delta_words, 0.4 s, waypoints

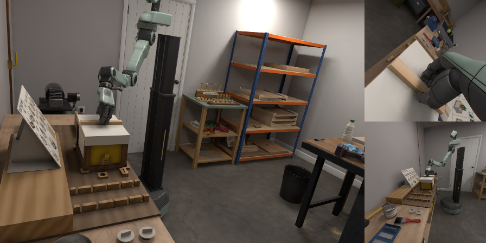R -349 452 1295, -22 97 -14, 47 -2 -88, 22, tips 21 34 148, 32 75 150, 8 75 150, -13 52 67. Base. Camera 679, 4 29 96, 99 -15 0

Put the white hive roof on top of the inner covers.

R down 1 away 1 open 3t500499500i500502500m500502500r500500500 B500500500
